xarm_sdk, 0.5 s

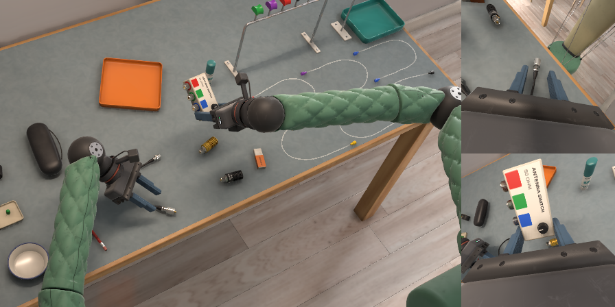R 861 -81 957, 72 18 -67, 8 -98 -18, 55. L 765 140 846, -62 -54 -57, -66 75 0, 40. Camera 75 701 2396, 37 -43 -82, -58 -80 16
right.set_servo_cartesian([861.0, -81.4, 956.8, -164.9, -45.9, -6.4])
right.set_gripper_position(423)
left.set_servo_cartesian([764.8, 140.1, 846.2, 180.0, -55.1, -138.7])
left.set_gripper_position(310)

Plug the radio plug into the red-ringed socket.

right.set_servo_cartesian([860.8, -81.5, 957.4, -164.8, -46.1, -6.5])
right.set_gripper_position(346)
left.set_servo_cartesian([754.0, 128.9, 825.4, 179.5, -54.8, -138.7])
left.set_gripper_position(264)
